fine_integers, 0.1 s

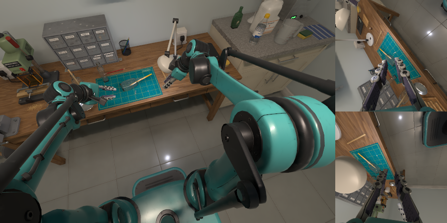R 528 -171 289, 30 36 -88, -86 50 -9, 22. L 550 99 291, 48 -47 -74, -65 38 -66, 22. Camera 39 -20 865, 49 -16 -86, -30 -95 0
52828,-17099,28946,-13513,22995,2272,2230,54961,9927,29054,-12876,24247,-10155,2230

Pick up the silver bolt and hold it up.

53161,-16430,28482,-13697,23054,2178,2231,58554,7665,24085,-9311,25583,-7971,2231
